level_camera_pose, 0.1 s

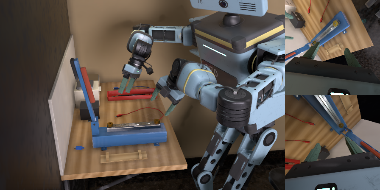R -89 591 1273, -39 88 -25, -31 -38 -87, 81. L 69 591 1121, -39 88 25, 64 46 -62, 81. Base. Camera 811, 0 44 90, 100 1 0
R478648568461588475469462413081 L517648530461588525564546438081 B500500500

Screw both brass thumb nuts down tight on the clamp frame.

done
